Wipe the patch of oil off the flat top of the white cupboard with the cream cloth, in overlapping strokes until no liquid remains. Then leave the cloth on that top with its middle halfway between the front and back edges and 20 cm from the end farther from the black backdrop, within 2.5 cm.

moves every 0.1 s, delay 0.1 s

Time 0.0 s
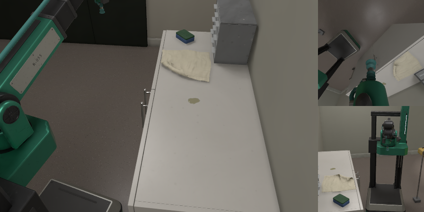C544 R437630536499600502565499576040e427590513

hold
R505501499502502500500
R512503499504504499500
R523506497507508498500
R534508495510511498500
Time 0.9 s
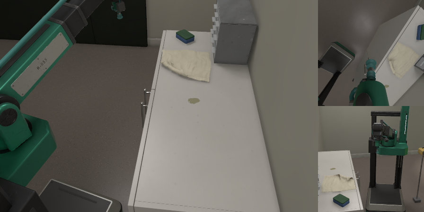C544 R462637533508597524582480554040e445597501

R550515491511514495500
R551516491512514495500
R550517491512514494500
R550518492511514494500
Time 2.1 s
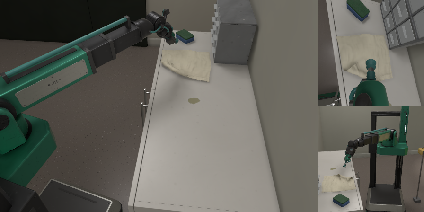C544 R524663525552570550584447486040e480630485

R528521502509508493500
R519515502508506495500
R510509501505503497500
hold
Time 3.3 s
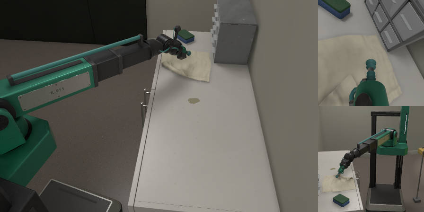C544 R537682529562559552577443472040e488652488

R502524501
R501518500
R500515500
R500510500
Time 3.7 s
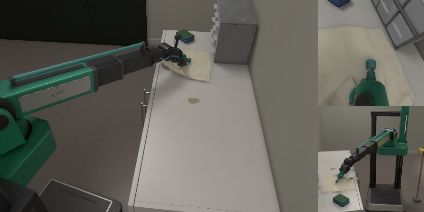C544 R537691529562559552577443472040e488659488

R500506500
hold
hold
hold
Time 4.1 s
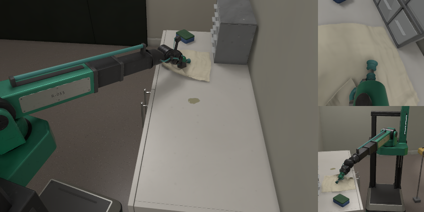C544 R537692529562559552577443472040e488660488

R500501491
R500500480500502501500
R499500466500504501500
R498500457499505501500
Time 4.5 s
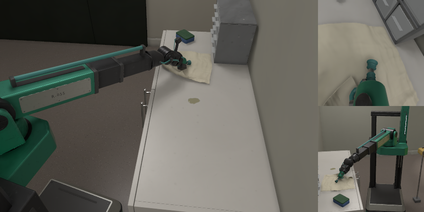C544 R537692521563559550577443470040e487660482

R498500450499505501500
R499500449499506501500
R499501449499506501500
R498501448499506501500
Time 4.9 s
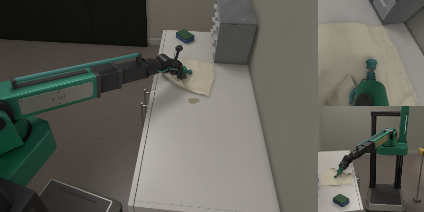C544 R537692500566560544575444465040e484659465

R498501450500507501500
R499501451500507500500
R499500453499506500500
R498500456499506501500
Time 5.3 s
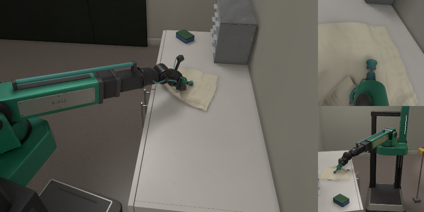C544 R536692479570561538572444458040e481658450

R498501458499506501500
R497501459500506501500
R496500461500506500500
R496500461499506500500
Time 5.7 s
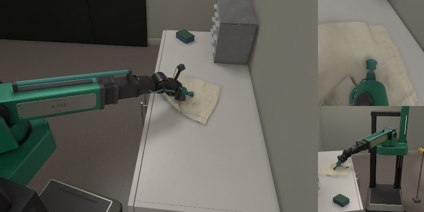C544 R535692462572562532568445452040e478658437

R497501463499506501500
R498501467500505501500
R501501477500504500500
R504501490
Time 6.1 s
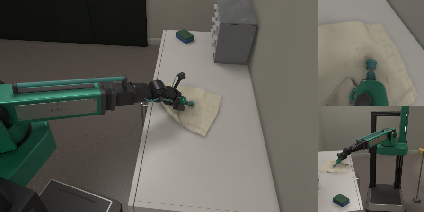C544 R534692448574562526565445448040e476657428

R506501508500499500500
R506500523500497500500
R506501534500495499500
R506501539500494499500
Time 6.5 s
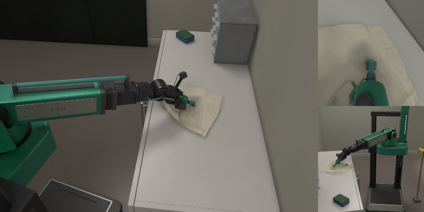C544 R537692455573562528566445450040e478657433

R506501541500494500500
R506501537500495500500
R506501527
R507500513
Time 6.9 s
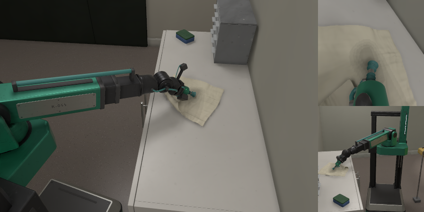C544 R539692469571562533569444454040e482658443

R505500496501501500500
R502501481501502500500
R498501470500504500500
R496501464499505500500
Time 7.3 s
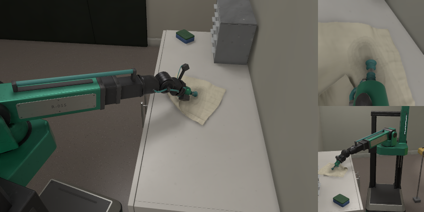C544 R540692465572562532568445452040e483658441

R496501462499505500500
R497501464500505500500
R500501473500505500500
R504501485
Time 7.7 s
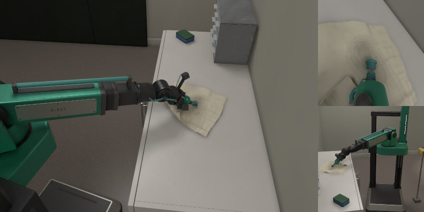C544 R538692448574562526564445447040e479657428

R506501503500500500500
R507500518500497500500
R506500531500496500500
R506501538500495500500
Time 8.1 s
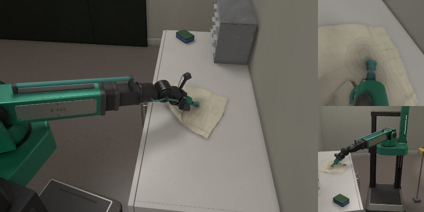C544 R541692454574562527566444449040e482657432

R505501541500494499500
R505501540501494499500
R506501531
R507501518500498500500
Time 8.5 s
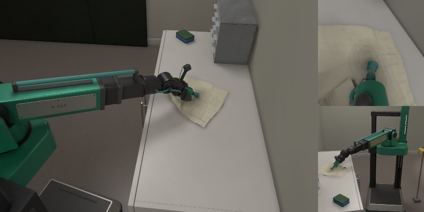C544 R543692468572561532568444453040e485658443

R506501501500500500500
R503501485500502500500
R500501472500504500500
R497501465500505500500
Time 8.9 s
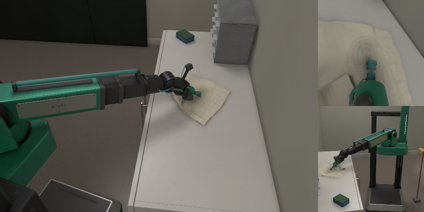C544 R544692463573561530567444451040e486658439

R496501462500505500500
R496501461500505501500
R497501462500506501500
R498500460500506500500
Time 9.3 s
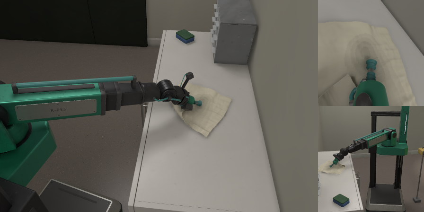C544 R542692447574562525564445446040e483658428

R499500457499507500500
R500501455499507500500
R500501453500508501500
R500501451500508501500
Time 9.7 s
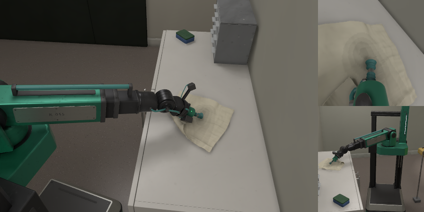C544 R542692428576562517558445440040e481657415

R500501451500508500500
R500501453499508500500
R500501464499507500500
R500501474500505500500
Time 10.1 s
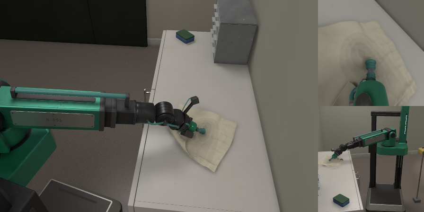C544 R542692410578563508551445434040e480657403

R500501487
hold
hold
hold
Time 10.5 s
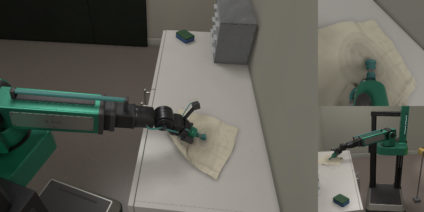C544 R542692406578562507550445433040e480657401

R501501494500501500500
R501501486500503500500
R501501476500504500500
R502501469499505500500
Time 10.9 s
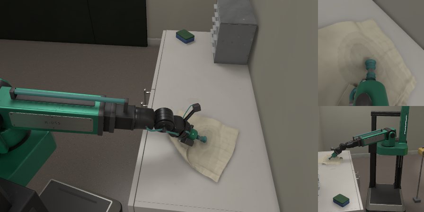C544 R542692402578562505548445432040e480657399

R502501466499506500500
R502501467500506500500
R501501474500505500500
R501501483500503500500
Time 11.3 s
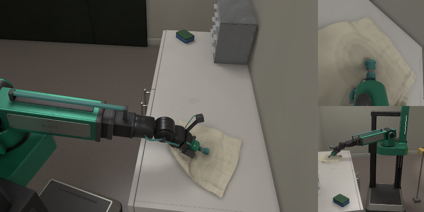C544 R543692387578562498542445428040e480657389

R501501491
hold
hold
hold
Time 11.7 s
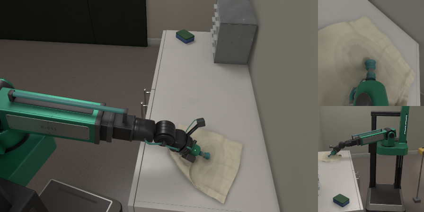C544 R543692385578562497541445427040e481657388

R499493501
R497484501
R495472501
R492463501
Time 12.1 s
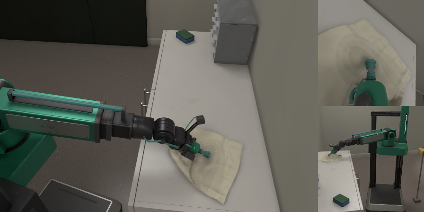C544 R541686385578563497541445427040e479652388

R490455501
R489453501500500501500
R490455501
R491460501
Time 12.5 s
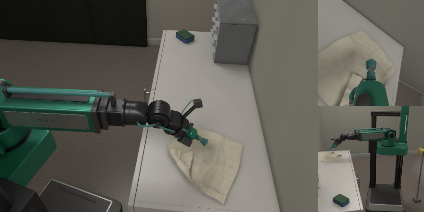C544 R537666385577564497542446427040e475636388

R494471501
R496481501
R498491500
hold
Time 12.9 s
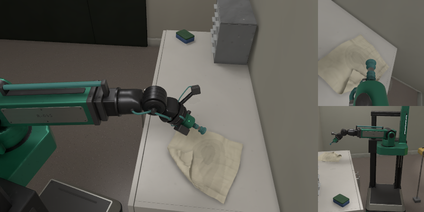C544 R535657385577563497542445427040e473628388

hold
hold
hold
hold
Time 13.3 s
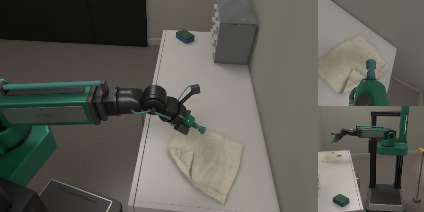C544 R535657385577563497542445427040e473628388

hold
hold
hold
hold
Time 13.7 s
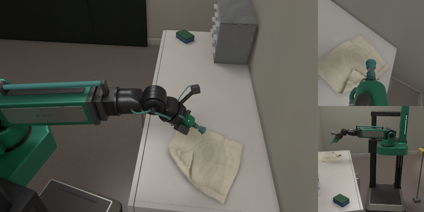C544 R535657385577563497542445427040e473629388

hold
hold
hold
hold
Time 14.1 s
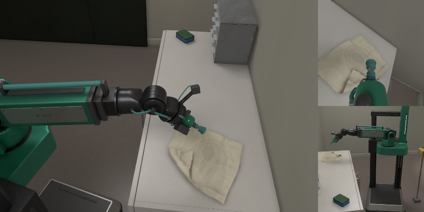C544 R535657385577563497542445427040e473629388

hold
hold
hold
hold
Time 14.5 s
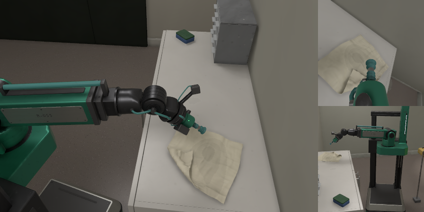C544 R535657385577563497542445427040e473629388

done
